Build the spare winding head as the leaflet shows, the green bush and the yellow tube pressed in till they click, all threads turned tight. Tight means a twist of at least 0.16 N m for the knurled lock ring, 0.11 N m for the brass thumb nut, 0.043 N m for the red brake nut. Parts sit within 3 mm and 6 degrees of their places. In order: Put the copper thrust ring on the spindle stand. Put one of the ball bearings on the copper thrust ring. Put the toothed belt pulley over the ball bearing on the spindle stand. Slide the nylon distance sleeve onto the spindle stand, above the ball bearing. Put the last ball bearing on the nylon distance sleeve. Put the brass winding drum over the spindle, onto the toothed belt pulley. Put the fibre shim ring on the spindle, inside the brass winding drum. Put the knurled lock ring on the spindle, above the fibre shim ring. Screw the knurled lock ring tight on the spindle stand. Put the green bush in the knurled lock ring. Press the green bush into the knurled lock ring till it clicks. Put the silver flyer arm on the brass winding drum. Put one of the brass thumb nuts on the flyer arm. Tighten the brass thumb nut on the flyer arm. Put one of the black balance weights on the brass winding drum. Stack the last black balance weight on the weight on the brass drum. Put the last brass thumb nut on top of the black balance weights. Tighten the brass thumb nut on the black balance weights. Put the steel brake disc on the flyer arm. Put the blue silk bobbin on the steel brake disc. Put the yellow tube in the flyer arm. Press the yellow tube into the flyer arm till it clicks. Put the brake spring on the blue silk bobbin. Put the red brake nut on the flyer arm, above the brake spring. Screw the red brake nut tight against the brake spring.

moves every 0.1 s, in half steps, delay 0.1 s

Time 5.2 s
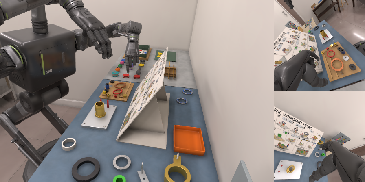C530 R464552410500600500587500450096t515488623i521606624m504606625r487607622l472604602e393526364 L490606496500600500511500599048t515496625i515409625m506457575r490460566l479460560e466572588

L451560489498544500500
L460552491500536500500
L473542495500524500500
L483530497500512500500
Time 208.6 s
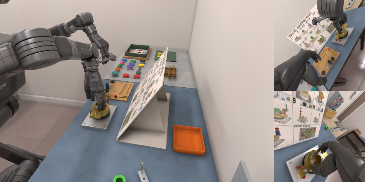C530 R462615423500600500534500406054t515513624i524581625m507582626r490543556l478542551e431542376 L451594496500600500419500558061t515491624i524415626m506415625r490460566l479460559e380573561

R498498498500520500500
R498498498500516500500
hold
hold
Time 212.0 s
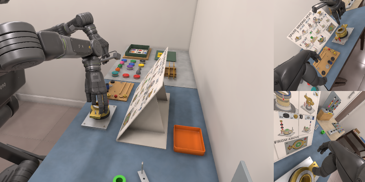C530 R468607403499600500534501406053t515512625i524581626m507580626r490540566l479539560e428536359 L451594496500600500419500558061t515491624i524415626m506415625r490460566l479460559e380573561

R536500388500470498500t500504500i500498500m500497500l500500499e467502400
R536506388500470498500t500501500i500499500m500499500l501500500e466514403
R536510386500470500500e460518404
R536512386500470500500e457522410
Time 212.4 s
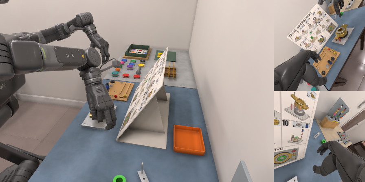C530 R475608380500600500553500415045t515517625i524577626m507577626r490540566l479539559e421536338 L451594496500600500419500558061t515491624i524415626m506415625r490460566l479460559e379573561

R536516388500470498500e456530415
R535520392500472498500e458550416
R535524392500472500500
R531524403500474500500
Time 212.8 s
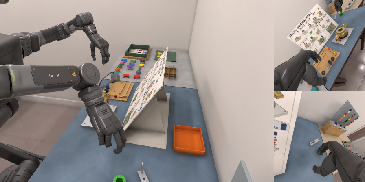C530 R483611357499600500570501429046t515517625i524577626m507577626r490540566l479539560e412543319 L451594496500600500419500558061t515491624i524415626m506415625r490460566l479460559e379573561

R524524420500478498500
R516524444500486498500
R510524466500492498500
R505516485500496498500
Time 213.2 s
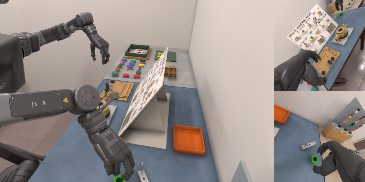C530 R488617340499600501580501440046t515517625i524577626m507577626r490540566l479539560e405551310 L451594496500600500418500558061t515491624i524415626m506415625r490460566l479460559e379573561

hold
hold
hold
R498498498
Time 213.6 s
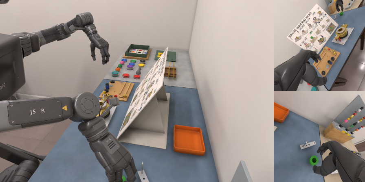C530 R489619338500600500581500442046t515517625i524577626m507577626r490540566l479539560e404552309 L451594496500600500419500558061t515491624i524415626m506415625r490460566l479460559e379573561

hold
hold
R498498500
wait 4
R498498502
hold
hold
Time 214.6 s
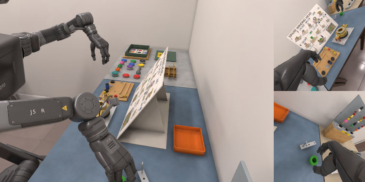C530 R489620338500600500581500441046t515516625i524577626m507577626r490540566l479539560e405552309 L451594496500600500419500558061t515491624i524415626m506415625r490460566l479460559e379573561

hold
R498506500
R496516503
R496524503
R498524502
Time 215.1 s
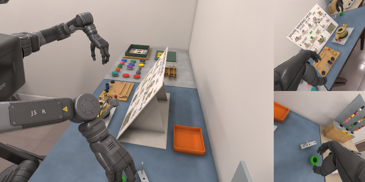C530 R489621339500600500581500441046t515517625i524577626m507577626r490540566l479539560e405553309 L451594496500600500419500558061t515491624i524415626m506415625r490460566l479460559e379573561

R498518500
R498512500
hold
hold
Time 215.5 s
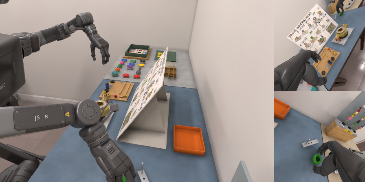C530 R489626339500600500581500441046t515517625i524577626m507577626r490540566l479539560e406555309 L451594496500600500419500558061t515491624i524415626m506415625r490460566l479460559e379573561

hold
Rt500505500i500495500m500495500
hold
Rt500505500i500494500m500494500
Rt500505500i500494500m500494500
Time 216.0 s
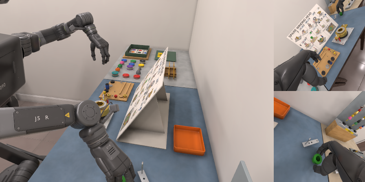C530 R489626339500600500581500441038t515520625i524573626m507573626r490540566l479539560e406555309 L451594496500600500419500558061t515491624i524415626m506415625r490460566l479460559e379573561

Rt500504500i500494500m500494500
Rt500501500i500499500m500499500
Rt501506498i499498499m500498498r500500499l500500499
Rt501511498i499496499m499496498r500500497l500500498
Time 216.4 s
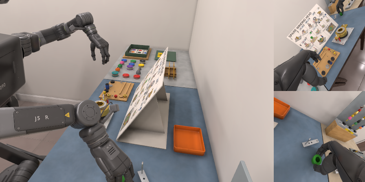C530 R489626339500600500581500441033t515521625i524569626m507569626r490540566l479539560e406555309 L451594496500600500418500558061t515491624i524415626m506415625r490460566l479460559e379573561

Rt501513497i499495499m499494498l500500497
Ri499494499r500500497
Ri499493498r500500497l501500497
Rm500494498r500500497
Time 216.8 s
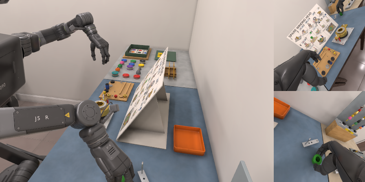C530 R489626339500600500581500441031t515523624i524569626m506569625r490540563l479539557e406555309 L451594496500600500419500558061t515491624i524415626m506415625r490460566l479460559e379573561

Rr500500497l501501498
Rt500512498r500500497l500500498
hold
Rr500501498l500500498
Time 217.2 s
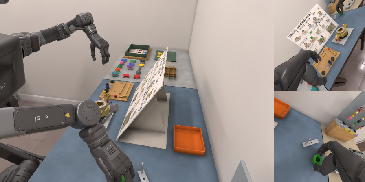C530 R489626339500600500581500441031t515523624i524569625m506569625r490540559l479540554e406555309 L451594496500600500419500558061t515491624i524415626m506415625r490460566l479460559e379573561

R498494498
R498488498
R498480502500498500500i500494499r499501499l500501499
R497476507
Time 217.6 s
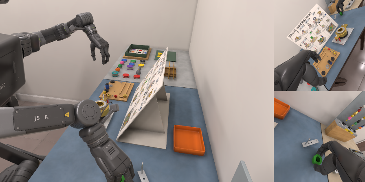C530 R489625339500600500581500441031t514523624i524568625m506569625r491541557l479540552e406555309 L451594496500600500419500558061t515491624i524415626m506415625r490460566l479460559e379573561

R493474516500496500500
R489472527500492500500r500501499l500501499
R487472537500488500500
R484474544500486500500
